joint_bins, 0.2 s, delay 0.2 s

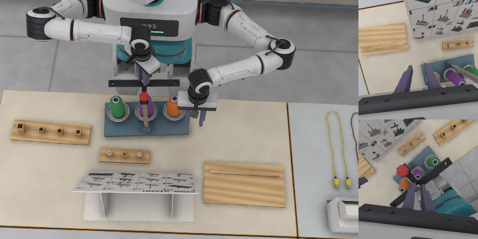R joints 128 17 -95 111 -54 84 -44, 302 -13 305, 0 0 -100, -70 -71 0, 16. L joints 108 44 -92 110 -79 93 -113, 434 177 248, 9 0 -100, 1 -100 0, 36. Torso joints 356. Base. Camera 1084 93 1677, -42 2 -91, -4 100 4

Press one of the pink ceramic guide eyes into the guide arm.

126 128 126 130 126 126 129 21 128 128 128 128 128 128 128 71 128 128 128 128
